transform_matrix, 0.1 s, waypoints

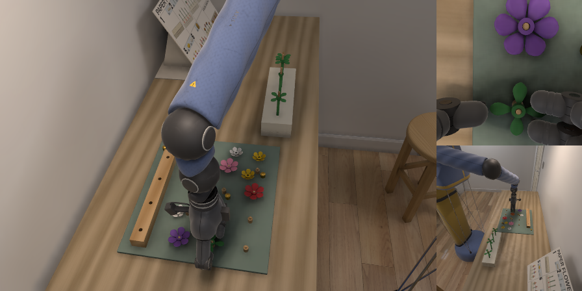R 661 177 23, -1 0 -100, 21 -98 0, 38, tips 0 -32 159, 15 29 160, -15 29 160. Base. Camera 427 575 817, 31 -63 -71, -92 -38 -6
matrix: 0.977 0.211 -0.012 0.661 0.211 -0.977 -0.001 0.177 -0.012 -0.002 -1.000 0.023; gripper: 0.038; thumb: 0.000 -0.032 0.159; index: 0.015 0.029 0.160; middle: -0.015 0.029 0.160
base: 0.000 0.000 0.000

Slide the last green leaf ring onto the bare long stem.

matrix: 0.975 0.221 -0.009 0.661 0.221 -0.975 0.002 0.177 -0.008 -0.003 -1.000 0.020; gripper: 0.032; thumb: 0.000 -0.028 0.159; index: 0.015 0.025 0.160; middle: -0.015 0.025 0.160
base: 0.000 0.001 0.001
